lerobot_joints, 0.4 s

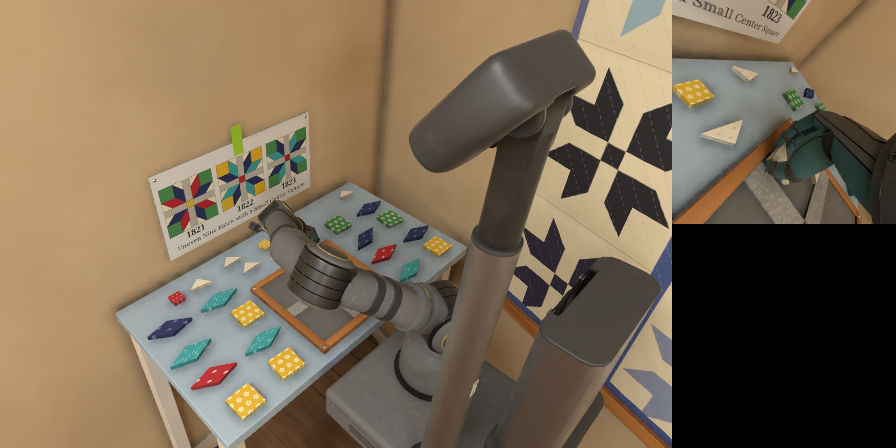R joints -65 55 -74 107 22 47 69, 485 -34 858, 0 0 -100, 21 -98 0, 23, tips 12 22 104, 18 56 105, 3 59 105. Torso joints 487. Base. Camera -220 557 1691, 55 -55 -63, -70 -72 1
{"j1.pos": -65.3, "j2.pos": 55.3, "j3.pos": -73.6, "j4.pos": 106.7, "j5.pos": 21.6, "j6.pos": 47.3, "j7.pos": 68.8, "grip.pos": 29, "thumb_x.pos": 12.4, "thumb_y.pos": 21.6, "thumb_z.pos": 104.5, "index_x.pos": 17.8, "index_y.pos": 55.7, "index_z.pos": 105.0, "middle_x.pos": 2.7, "middle_y.pos": 58.8, "middle_z.pos": 105.4, "t1.pos": 487.4, "forward.pos": 0.0, "left.pos": 0.0, "turn_left.pos": 0.0}

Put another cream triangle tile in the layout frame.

{"j1.pos": -64.9, "j2.pos": 55.8, "j3.pos": -72.8, "j4.pos": 106.9, "j5.pos": 22.0, "j6.pos": 46.5, "j7.pos": 69.0, "grip.pos": 10, "thumb_x.pos": 12.2, "thumb_y.pos": 28.5, "thumb_z.pos": 103.2, "index_x.pos": 18.0, "index_y.pos": 53.3, "index_z.pos": 103.9, "middle_x.pos": 3.3, "middle_y.pos": 53.9, "middle_z.pos": 104.0, "t1.pos": 487.4, "forward.pos": 0.2, "left.pos": -0.1, "turn_left.pos": 0.0}
